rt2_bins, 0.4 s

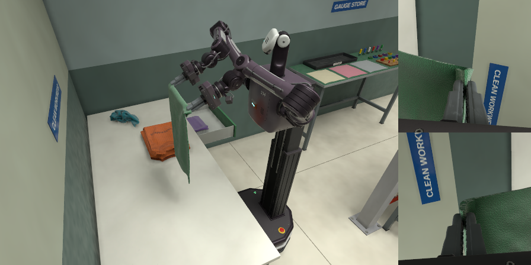R 538 -146 1396, 90 0 -43, -43 1 -90, 4. L 537 106 1394, 90 0 -43, 43 1 90, 4. Base. Camera 791 940 1921, -26 -76 -60, -94 35 -3

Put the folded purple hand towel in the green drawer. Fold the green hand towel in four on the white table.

0 128 128 128 128 128 128 250 128 128 128 128 128 128 250 128 128 128
